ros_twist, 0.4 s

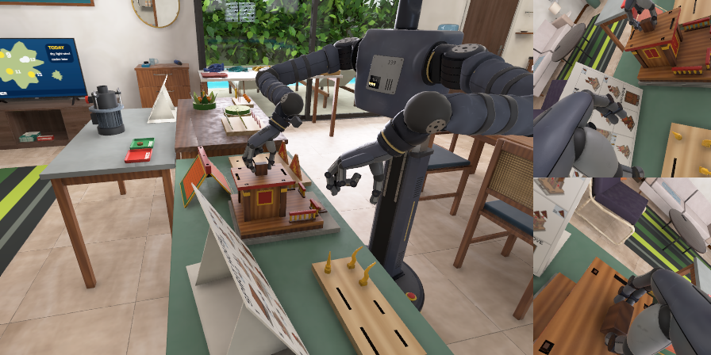R 554 -76 210, -1 0 -100, 95 -30 -1, 38, tips 15 19 124, 24 72 125, 6 72 125, -10 43 56, -22 42 51. L 551 320 301, 0 0 -100, -45 89 0, 68, tips 15 -5 125, 24 -88 125, 6 -88 125, -10 -40 66, -22 -39 59. Base. Camera 1028 725 632, -47 -76 -44, -85 52 1

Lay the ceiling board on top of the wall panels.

right_twist: {linear: {x: 0.000, y: 0.000, z: 0.000}, angular: {x: 0.00, y: 0.00, z: 0.00}}
right_gripper: {position: 0.059}
right_thumb: {thumb_x: 0.000, thumb_y: -0.023, thumb_z: 0.000}
right_index: {index_x: -0.001, index_y: 0.028, index_z: 0.000}
right_middle: {middle_x: 0.000, middle_y: 0.028, middle_z: 0.000}
right_ring: {ring_x: 0.000, ring_y: -0.003, ring_z: 0.010}
right_little: {little_x: -0.001, little_y: -0.002, little_z: 0.008}
left_twist: {linear: {x: 0.000, y: 0.000, z: 0.000}, angular: {x: 0.00, y: 0.00, z: 0.00}}
left_gripper: {position: 0.068}
left_thumb: {thumb_x: 0.000, thumb_y: 0.000, thumb_z: 0.000}
left_index: {index_x: 0.000, index_y: 0.000, index_z: 0.000}
left_middle: {middle_x: 0.000, middle_y: 0.000, middle_z: 0.000}
left_ring: {ring_x: 0.000, ring_y: 0.000, ring_z: 0.000}
left_little: {little_x: 0.000, little_y: 0.000, little_z: 0.000}
cmd_vel: {linear: {x: 0.000, y: 0.000}, angular: {z: 0.000}}
